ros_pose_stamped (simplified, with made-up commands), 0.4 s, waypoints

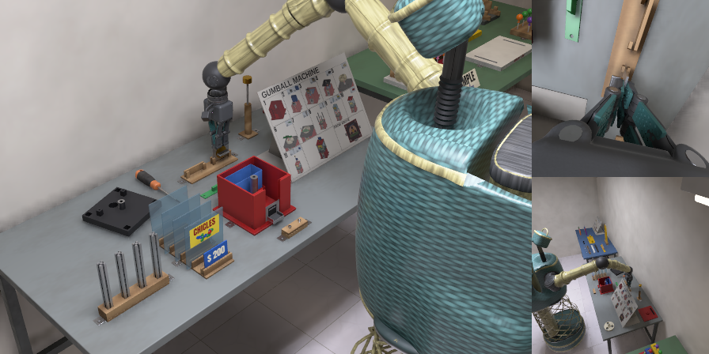R 871 -299 77, 0 -1 -100, 99 -16 0, 3. Base. Camera -340 1161 1191, 48 -68 -55, -82 -58 0
pose: {position: {x: 0.8714, y: -0.2987, z: 0.0775}, orientation: {x: 0.762, y: 0.647, z: -0.003, w: 0.001}}
gripper: {position: 0.0025}
base: {forward: 0.0000, left: 0.0000, turn_left: 0.000}

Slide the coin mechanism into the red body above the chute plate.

pose: {position: {x: 0.8581, y: -0.2920, z: 0.1921}, orientation: {x: 0.762, y: 0.648, z: -0.003, w: 0.002}}
gripper: {position: 0.0000}
base: {forward: 0.0001, left: 0.0000, turn_left: 0.000}
